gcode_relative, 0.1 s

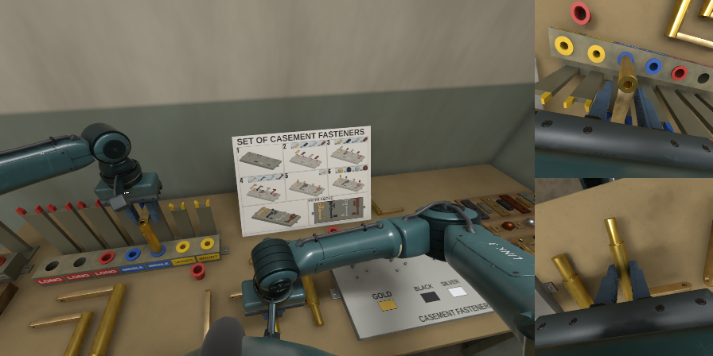R 291 -54 46, 3 -1 -100, 0 100 -1, 18. L 505 219 156, 0 1 -100, 0 100 1, 34. Base. Camera 113 -14 570, 76 -12 -64, -16 -99 0

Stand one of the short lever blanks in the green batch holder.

T1 G91 G1 X11.1 Y-7.4 Z11.5 A0.0 B-4.1 C-0.8 S0.3
